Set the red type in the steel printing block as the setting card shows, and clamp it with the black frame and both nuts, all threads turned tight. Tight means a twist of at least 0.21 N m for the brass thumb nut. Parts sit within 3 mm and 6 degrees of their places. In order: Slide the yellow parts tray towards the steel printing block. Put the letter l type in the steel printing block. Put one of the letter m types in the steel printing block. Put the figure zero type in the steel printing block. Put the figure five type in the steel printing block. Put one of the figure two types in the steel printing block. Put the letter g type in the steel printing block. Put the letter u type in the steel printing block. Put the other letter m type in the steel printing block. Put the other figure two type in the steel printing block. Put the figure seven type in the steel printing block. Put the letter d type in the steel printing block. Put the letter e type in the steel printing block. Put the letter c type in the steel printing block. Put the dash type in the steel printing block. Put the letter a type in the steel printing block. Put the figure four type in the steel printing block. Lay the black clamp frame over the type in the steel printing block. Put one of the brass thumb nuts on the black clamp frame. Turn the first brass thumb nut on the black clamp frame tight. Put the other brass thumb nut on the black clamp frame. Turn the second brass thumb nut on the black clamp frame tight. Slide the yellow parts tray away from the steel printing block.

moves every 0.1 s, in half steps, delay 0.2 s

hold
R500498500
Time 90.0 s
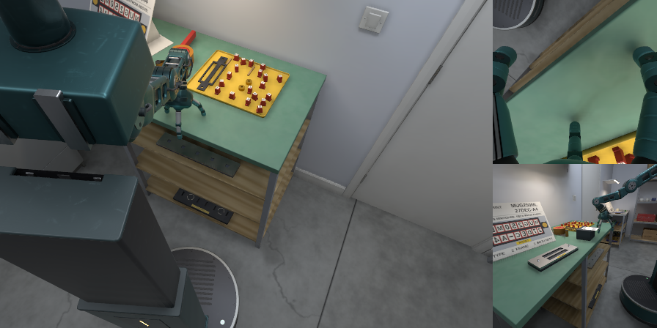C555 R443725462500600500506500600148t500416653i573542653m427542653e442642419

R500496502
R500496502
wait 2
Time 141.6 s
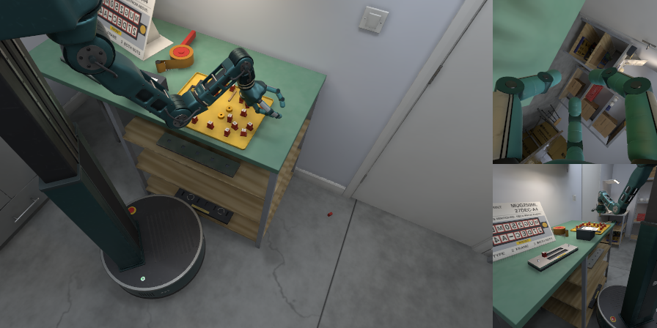C555 R531700453575562478552423462041t500471653i525514652m475514653e445682431

R484474476546578498500
R482474475548578499500
R480474474548578499500
R482472475549578497500
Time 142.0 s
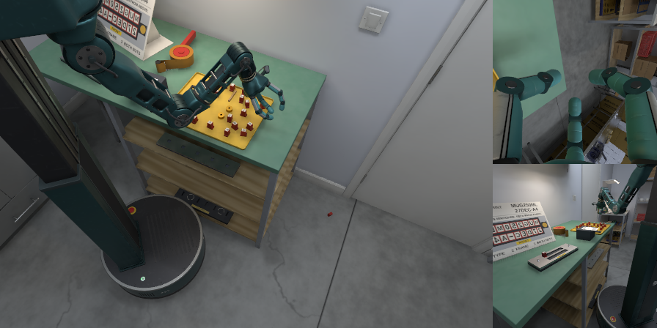C555 R526694447555574461507450414041t500471653i525514652m475514652e448681431

R484472476549576497500
R482474475549576497500
R483474473551576498500
R485474474551574498500
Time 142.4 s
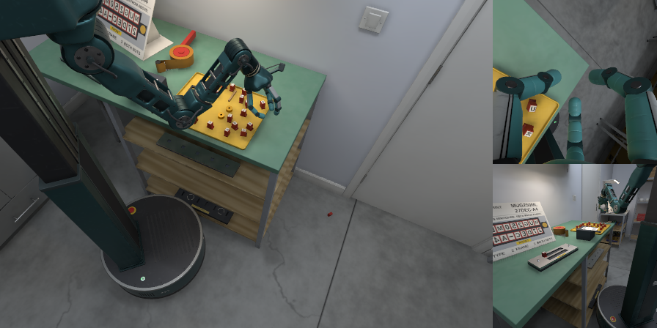C555 R522689442537586464460480411041t500471653i525514652m475514652e449681428

R486476477549568497500
R488480482540556497500
R492486488529542497500
R496494494516522498500
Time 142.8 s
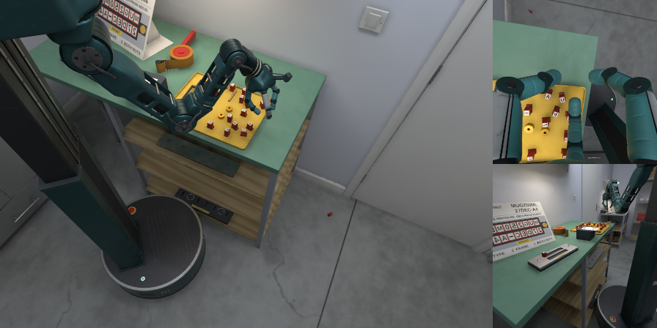C555 R519684438525595482421510440041t500471653i525514652m475514652e450681424

hold
R500500500
hold
R504500502499498502500t500497500i502501500m497502500
R527496507498482506500t500492500i507504500m493504500
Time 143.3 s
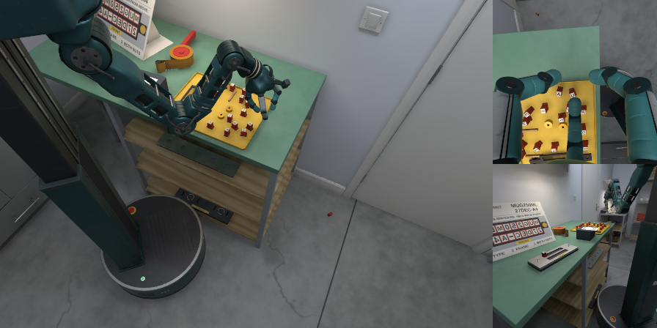C555 R518683437524596487415514449041t500471653i525514652m475514652e450682424

R556492512498464510500t500491500i508505500m492505500
R584486518498444510500
R602480521499430508500
R610474522505424498500
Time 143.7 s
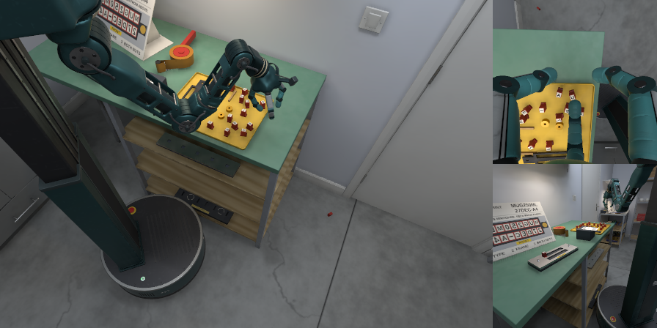C555 R526682439521597490426509433057t500463653i532518652m469518653e461675423

R608472521510422487500
R600470520513428473500
R592470519517438464500
R574476516517454466500
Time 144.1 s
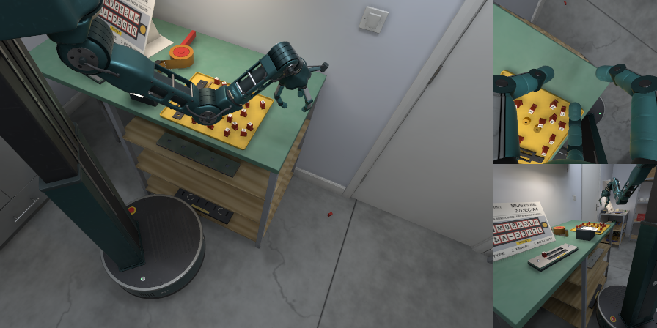C555 R550677445526596506474513404061t500462653i533519652m467519653e477658418

R552482511513470473500
R527490507507484483500
hold
hold
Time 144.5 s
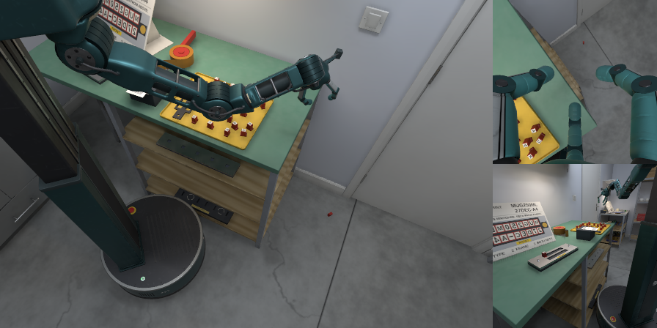C555 R565672448542587526509525403061t500462653i533519652m467519653e482652414

hold
R467500491494502515500t500505500i496498500m505497500
R433498483487502525500
R408490477490500518500t500505500i496498500
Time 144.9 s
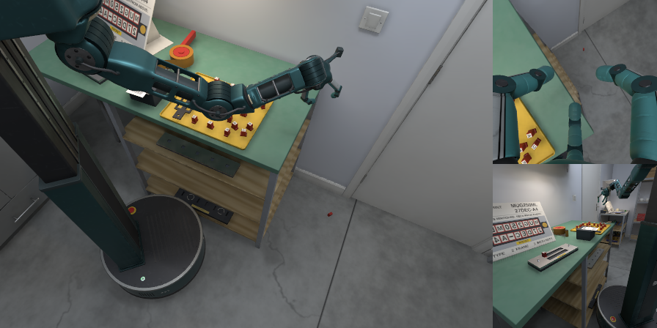C555 R562672448539589524508523403059t500463653i533519652m468519653e481652414

R395486476498500504500t500505500i496498500m505497500
R410486477507500488500t500505500i496498500
R435488484511498479500t500501500i499499500m501500500
R466494492508498486500t500504499i495497499m505497499
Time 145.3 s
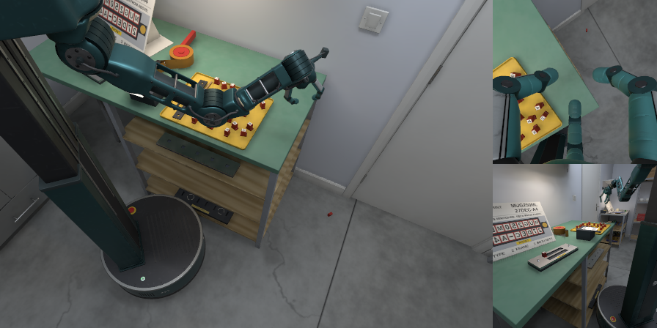C555 R544669443535591522506521402047t500469652i528516652m473516653e473664412

Rt500501500i498499500m501499500
R502502501500500500500t500503499i497498499m503498499
Rt500499500i500500501m499501500
hold
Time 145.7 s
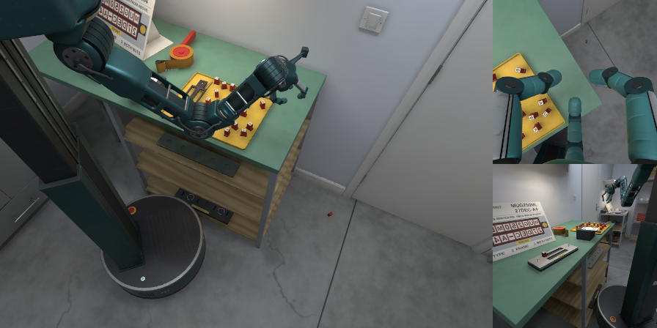C555 R538668442543586527509525404040t500472652i525514652m476514652e468669410

R498498499
hold
R500498500
hold
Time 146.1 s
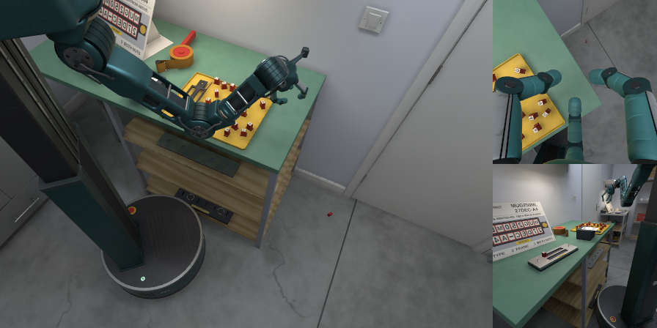C555 R538668442543586526509525404041t500471652i525514653m475514652e468669410

hold
R498500499
hold
hold
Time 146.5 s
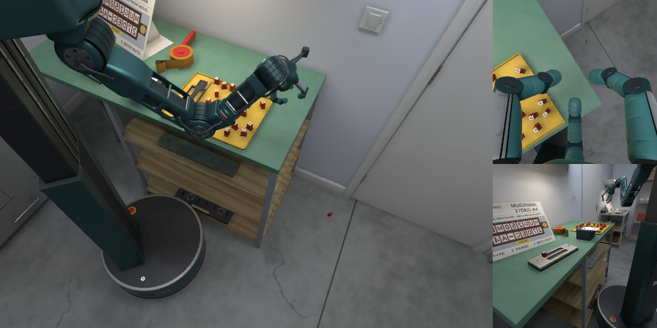C555 R538668442543586526509525404041t500471652i525514653m475514652e468669410

B497500496
B487500485
B473501467
R492494494 B459502446
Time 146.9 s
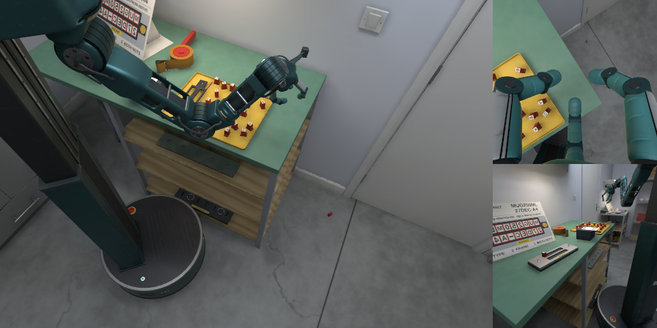C555 R538668441543586526509525404041t500471652i525514653m475514652e466669409

B449504432
R488492492 B443505425
B441506424
B443506428
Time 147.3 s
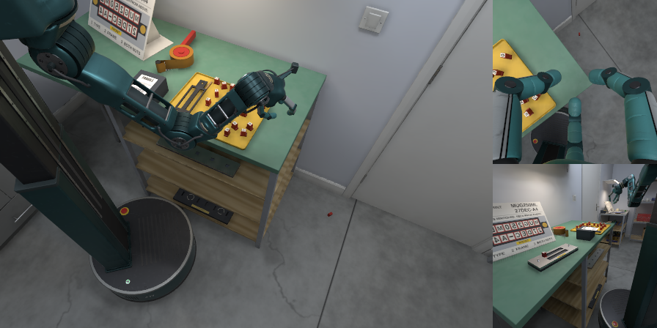C555 R523668414546586520495525403041t500471652i525514653m475514652e446669390

B448505437
B457505449
B469504464
B483503483
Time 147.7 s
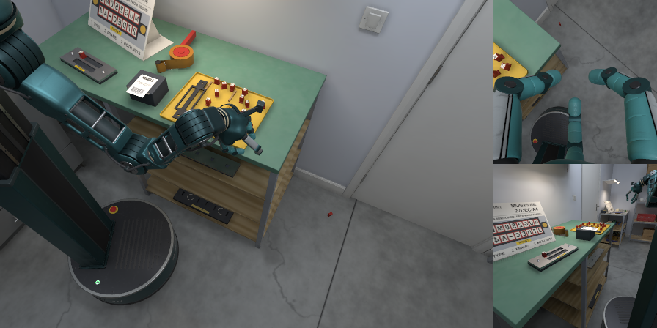C555 R499667381549586511477525406041t500471652i525514653m475514652e420669373

R510506504 B496503497
B507503497
B515503489
R506502500 B521502478
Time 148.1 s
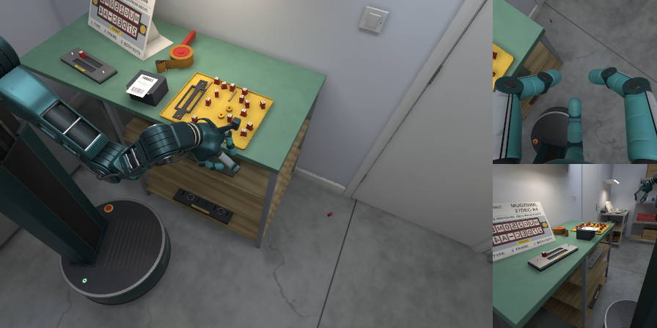C555 R491667374550586508472525407041t500471652i525514653m475514652e416669371

B528502469
B535501462
R502502496 B541500455
B546499449
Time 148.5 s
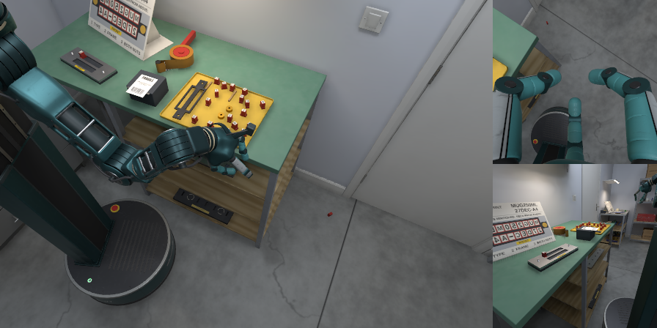C555 R501667366550586506467525409041t500471652i525514653m475514652e427669366

B552499445
B557498441
B561497436
R501500496 B564496433
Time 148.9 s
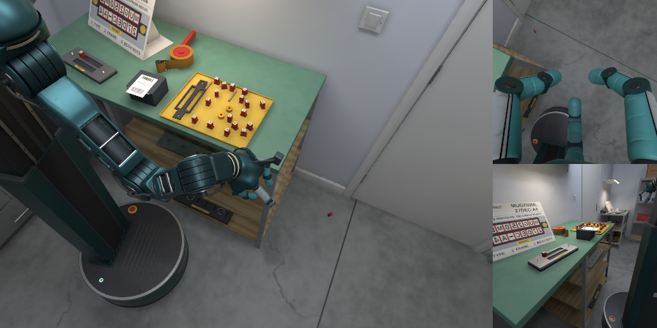C555 R517668344550586499456525414041t500471652i525514653m475514652e444669352

B567495432
B570494431
B571494432
B572494434
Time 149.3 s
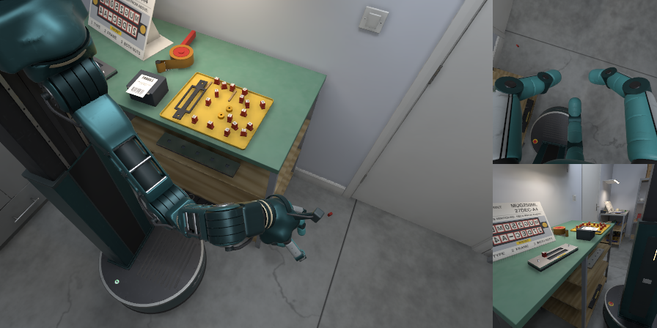C555 R533667308549586490441525423041t500471652i525514653m475514652e463669330

B572494435
B571494437
B569494440
B567494443
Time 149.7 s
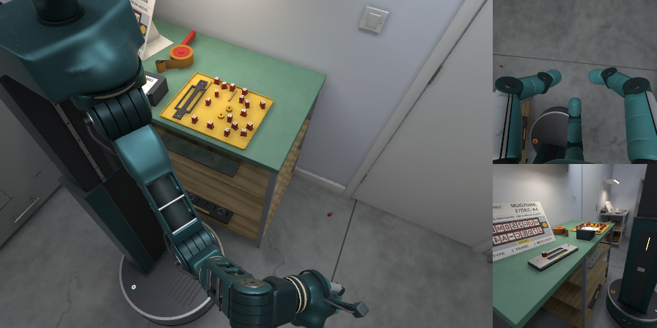C555 R543668267546586480426525437041t500471652i525514653m475514652e478669303

B563495448
B559495453
B555496456
B550496461
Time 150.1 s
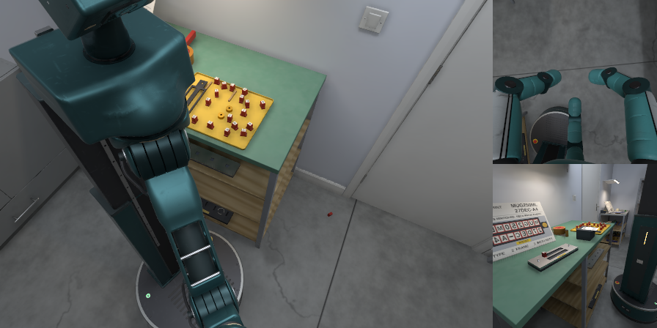C555 R545668229542586472416525451041t500471652i525514653m475514652e488669276

B545497465
B539497470
R499498504 B532498476
B525498483
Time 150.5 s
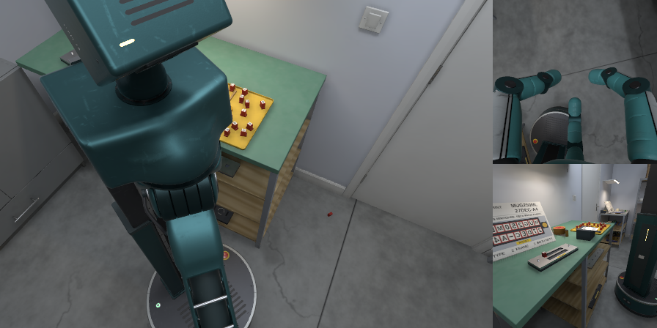C555 R543668201538586467411525463041t500471652i525514653m475514652e492669257

R501498506 B518498489
B512498494
R499498504
B502499504
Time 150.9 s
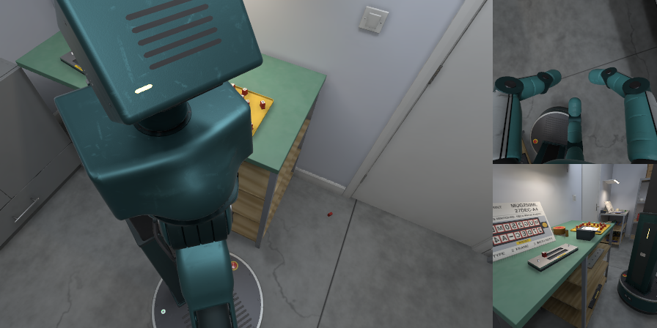C555 R541668187536586465409525468041t500471652i525514653m475514652e493669248

B503499506
B507499511
B510499518
B513499526
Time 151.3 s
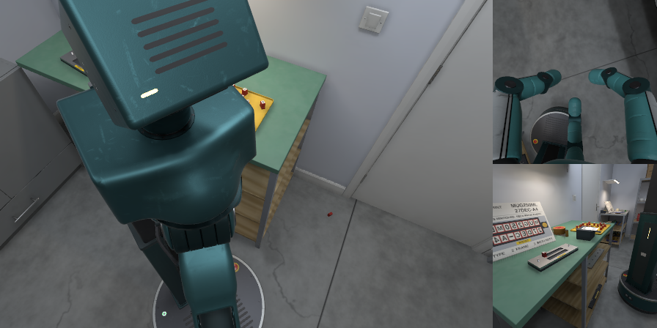C555 R543667188536586465409525467041t500471652i525514653m475514652e496669247

R504502498 B516499532
B519499539
B522500547
R501500501 B525500553
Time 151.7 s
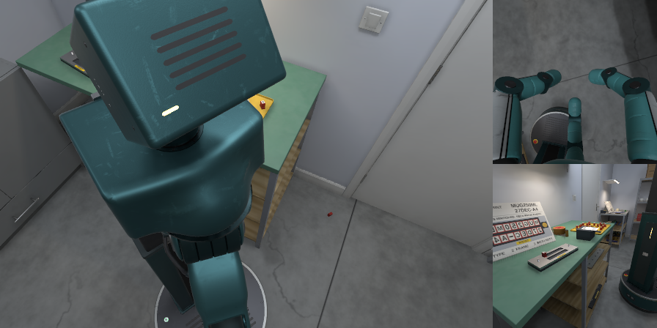C555 R555668188538586467411525462041t500471652i525514653m475514652e505669244

B528501558
R504502499 B530501565
B533502569
B535503572
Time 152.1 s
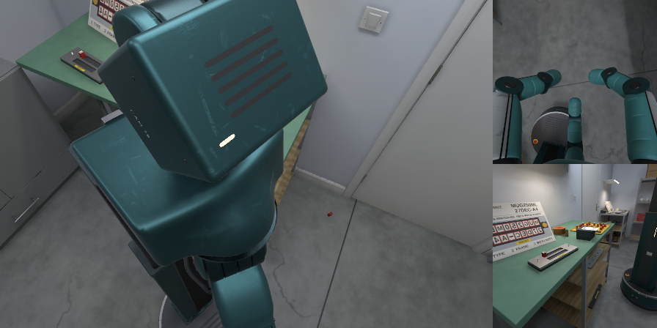C555 R578668191542586473417525450041t500471652i525514653m475514652e522669240

B537503574
B539504576
R501500502 B541504579
R504500503500498500500 B543504580
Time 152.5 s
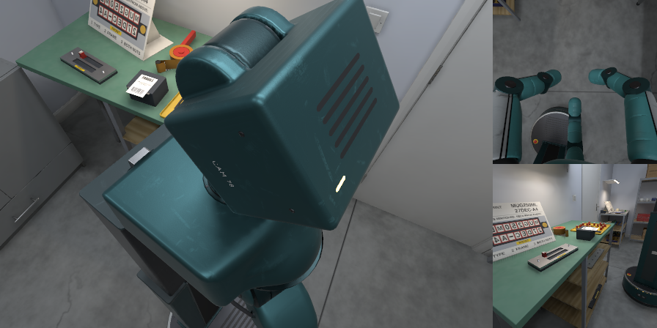C555 R616668204547586482430525433041t500471652i525514653m475514652e548669240

B544505580
B546505583
R501500502 B547505582
B548506583
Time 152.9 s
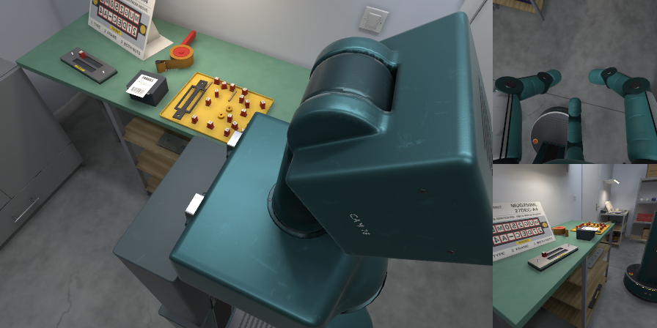C555 R647668224550586493446525420041t500471652i525514653m475514652e577669246

B549506584
B549506582
B549506582
B550506582
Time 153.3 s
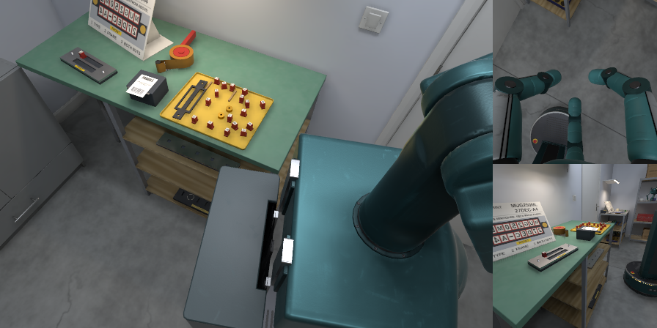C555 R684668262550586508471525408041t500471652i525514653m475514652e608669260

B550505581
B549505580
B549505581
B549505581
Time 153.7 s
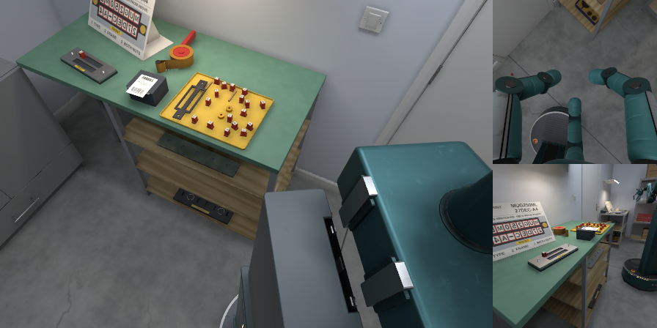C555 R705668298547586519493525403041t500471652i525514653m475514652e634669282

B548505580
B547505579
B547505576
B545505573
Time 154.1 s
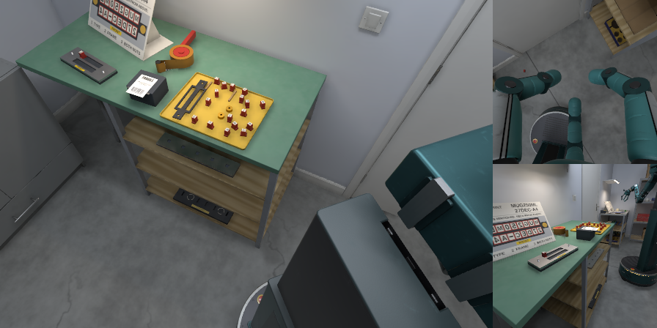C555 R719668350539586532521525406041t500471652i525514653m475514652e653669310

B544504570
B542504567
B541504565
B539504561
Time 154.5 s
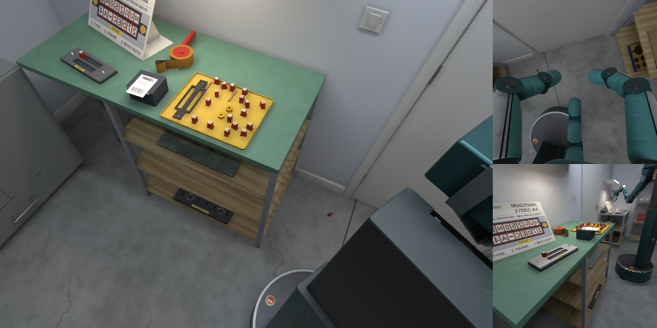C555 R718668393531586540543525413041t500471652i525514653m475514652e664669339

B537503555
R499500498 B534503551
B532502549
B530502544
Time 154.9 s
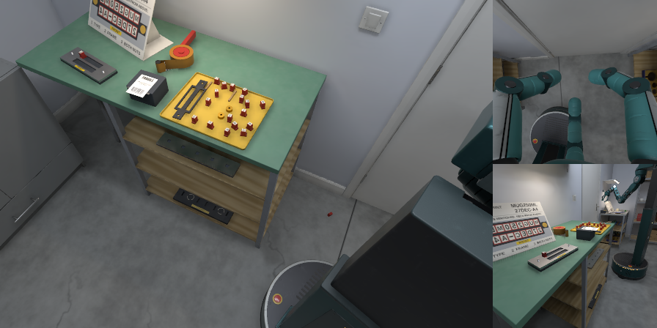C555 R709668429522586545560525424041t500471652i525514653m475514652e667669365

R499498498 B528502540
B525501536
B522501530
R501498497 B520501527
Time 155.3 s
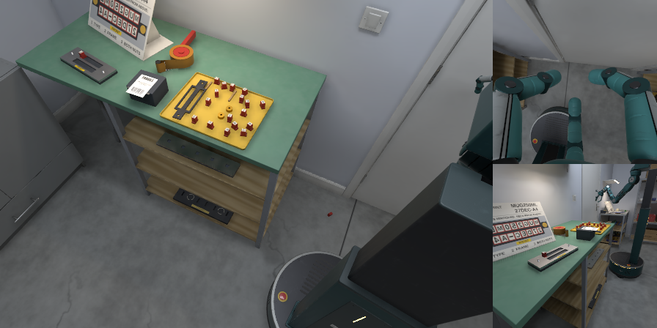C555 R699668452515586548570525433041t500471652i525514653m475514652e667669385

B518501524
R499498498500502500500 B515501520
R499500498 B511500516
R501500497 B508500512
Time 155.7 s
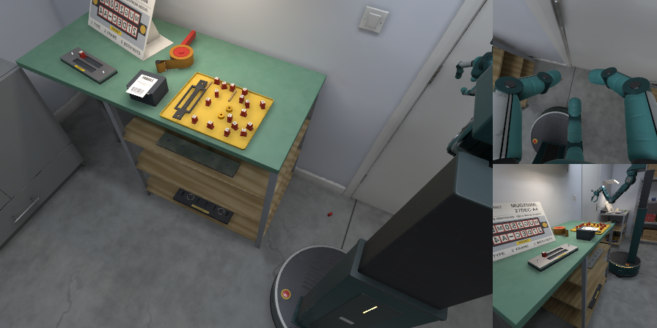C555 R691668468511586549576525440041t500471652i525514653m475514652e665669397

B506500510
B503500507
hold
hold
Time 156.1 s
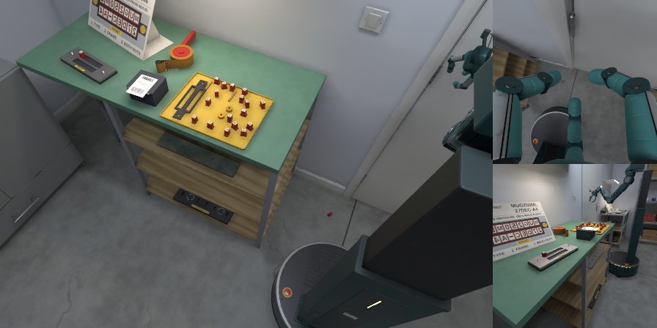C555 R688668473509586549577525442041t500471652i525514653m475514652e665669400

hold
R500502500 B500500500
R500506500e500506500
R500514500e500514500
